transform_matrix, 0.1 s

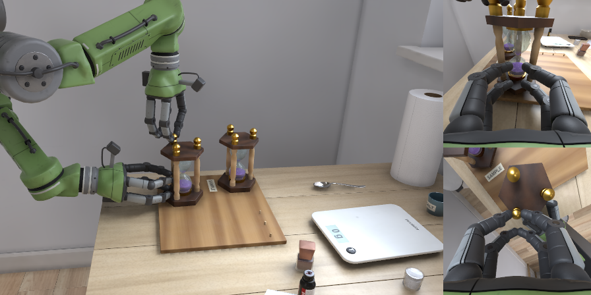R 442 126 157, 0 0 -100, -50 -87 0, 11, tips 18 -14 146, 18 13 146, -18 6 146, -18 -5 146. L 437 86 49, 98 11 -17, 11 -99 1, 13, tips 18 15 146, 18 -15 146, -18 -15 147, -18 15 147. Base. Camera 414 -733 506, 16 90 -41, 99 -16 4
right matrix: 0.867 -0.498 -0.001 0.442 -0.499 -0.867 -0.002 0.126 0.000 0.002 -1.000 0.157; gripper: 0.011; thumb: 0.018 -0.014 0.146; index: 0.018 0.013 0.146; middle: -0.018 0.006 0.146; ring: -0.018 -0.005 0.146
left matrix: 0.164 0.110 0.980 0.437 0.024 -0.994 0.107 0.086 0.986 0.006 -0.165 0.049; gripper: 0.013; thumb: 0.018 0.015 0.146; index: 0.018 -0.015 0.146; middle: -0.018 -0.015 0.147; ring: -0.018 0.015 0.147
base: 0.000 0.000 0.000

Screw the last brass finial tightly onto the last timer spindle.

right matrix: 0.531 -0.847 -0.002 0.448 -0.847 -0.531 -0.002 0.132 0.001 0.003 -1.000 0.157; gripper: 0.000; thumb: 0.018 -0.003 0.141; index: 0.018 -0.004 0.139; middle: -0.018 -0.009 0.138; ring: -0.018 0.011 0.138
left matrix: 0.182 0.112 0.977 0.436 0.027 -0.994 0.109 0.089 0.983 0.006 -0.183 0.039; gripper: 0.014; index: 0.018 -0.015 0.147; middle: -0.018 -0.017 0.148; ring: -0.018 0.016 0.147
